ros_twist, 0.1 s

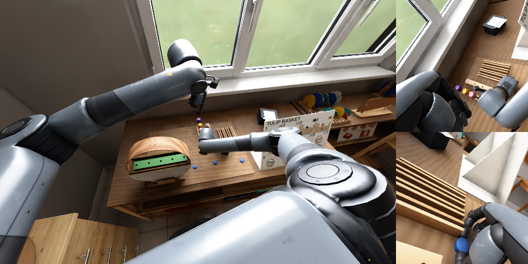R 471 -338 7, 4 -5 -100, -44 -90 3, 10, tips 17 26 107, 25 62 109, 6 44 75, -13 40 67. L 489 -175 385, -18 18 -97, -70 66 26, 0, tips 24 -44 81, 24 -48 124, 6 -44 75, -13 -40 67. Base. Head -22 51. Camera 120 -28 744, 59 -24 -77, -38 -93 0

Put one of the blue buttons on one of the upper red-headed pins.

right_twist: {linear: {x: 0.000, y: 0.000, z: 0.000}, angular: {x: 0.00, y: 0.00, z: 0.00}}
right_gripper: {position: 0.006}
right_thumb: {thumb_x: 0.000, thumb_y: 0.000, thumb_z: 0.000}
right_index: {index_x: 0.000, index_y: 0.000, index_z: 0.000}
right_middle: {middle_x: 0.000, middle_y: 0.000, middle_z: 0.000}
right_ring: {ring_x: 0.000, ring_y: 0.000, ring_z: 0.000}
left_twist: {linear: {x: 0.000, y: 0.000, z: 0.000}, angular: {x: 0.00, y: 0.00, z: 0.00}}
left_gripper: {position: 0.000}
left_thumb: {thumb_x: 0.000, thumb_y: 0.000, thumb_z: 0.000}
left_index: {index_x: 0.000, index_y: 0.000, index_z: 0.000}
left_middle: {middle_x: 0.000, middle_y: 0.000, middle_z: 0.000}
left_ring: {ring_x: 0.000, ring_y: 0.000, ring_z: 0.000}
cmd_vel: {linear: {x: 0.000, y: 0.000}, angular: {z: 0.00}}
head: {pan: 0.00, tilt: 0.00}
